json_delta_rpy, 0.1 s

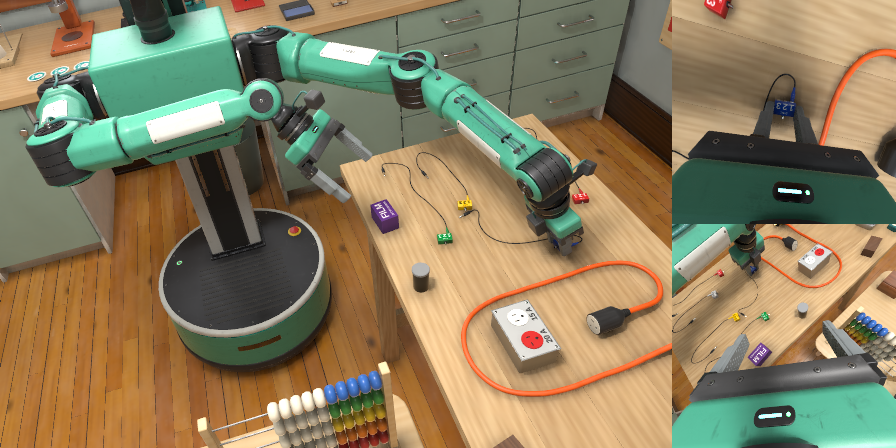R 602 308 214, 44 60 -67, 81 -59 0, 110. L 730 672 15, -3 31 -95, 100 7 0, 29. Camera 1390 142 856, -72 11 -69, 26 96 -12

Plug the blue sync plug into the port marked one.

{"left": {"grip": 0.00}}
